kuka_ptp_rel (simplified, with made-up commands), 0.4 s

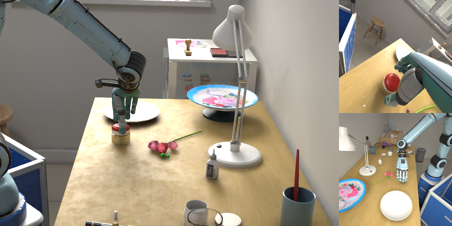R joints -69 -3 16 119 50 50 -112, 296 457 69, 0 0 -100, -83 56 0, 89, tips 17 3 148, 25 110 149, 4 109 149, -15 110 145, -33 111 128. Camera 1479 -583 727, -63 68 -37, 73 69 3

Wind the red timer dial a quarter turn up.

PTP_REL {A1 -0.01, A2 -2.32, A3 -4.01, A4 -2.86, A5 -4.76, A6 6.34, A7 8.18}
GRIP(89.5)
